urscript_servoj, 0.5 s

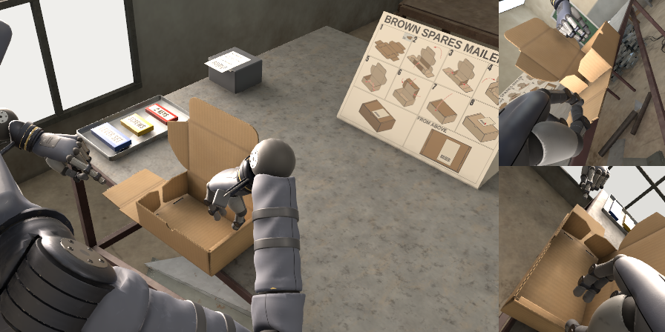R joints 42 28 -33 110 76 -94 -37, 461 -83 816, 7 0 -100, -3 100 0, 29, tips 16 27 123, 23 71 125, 6 71 124, -10 40 65, -21 39 58. L joints -33 45 26 119 109 -58 -79, 367 300 737, 37 -34 -86, -35 81 -47, 0, tips 32 -78 95, 29 -109 122, 6 -40 64, -10 -37 59, -22 -38 54. Torso joints 548. Base. Camera -80 -682 1565, 56 56 -61, 72 -70 1
servoj([0.7406, 0.4902, -0.5720, 1.9264, 1.3184, -1.6475, -0.6381]) # right
rq_move(178) # right
set_thumb([0.016, 0.027, 0.123]) # right
set_index([0.023, 0.071, 0.125]) # right
set_middle([0.006, 0.071, 0.124]) # right
set_ring([-0.010, 0.040, 0.065]) # right
set_little([-0.021, 0.039, 0.058]) # right
servoj([-0.5765, 0.7816, 0.4498, 2.0710, 1.8946, -1.0175, -1.3844]) # left
rq_move(255) # left
set_thumb([0.032, -0.078, 0.095]) # left
set_index([0.029, -0.109, 0.122]) # left
set_middle([0.006, -0.040, 0.064]) # left
set_ring([-0.010, -0.037, 0.059]) # left
set_little([-0.022, -0.038, 0.054]) # left
set_torso([0.548])
set_base([0.000, 0.000, 0.0000])

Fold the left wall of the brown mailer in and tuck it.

servoj([0.6878, 0.3923, -0.6708, 1.9016, 1.1785, -1.5724, -0.6201]) # right
rq_move(155) # right
set_thumb([0.015, 0.020, 0.124]) # right
set_index([0.024, 0.073, 0.126]) # right
set_middle([0.006, 0.073, 0.125]) # right
set_ring([-0.011, 0.040, 0.065]) # right
set_little([-0.021, 0.039, 0.059]) # right
servoj([-0.6787, 0.5822, 0.5153, 2.0340, 1.9193, -1.0043, -1.6020]) # left
set_base([0.000, 0.000, -0.0002])
